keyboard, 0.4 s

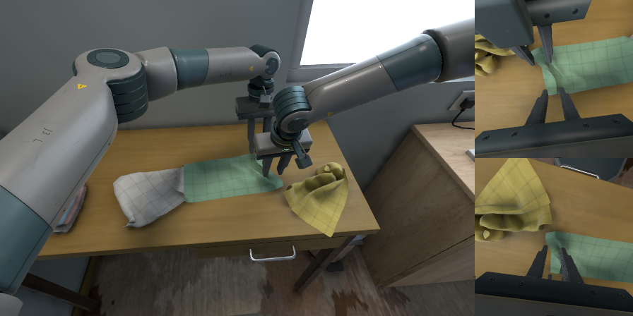R 102 533 414, -2 98 19, -98 1 -18, 33. L 64 528 501, 2 98 -18, -98 -2 -18, 30. Base. Head -5 49. Camera 1418, 0 75 66, 100 0 0

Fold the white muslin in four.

R> f3 L> f3 s1
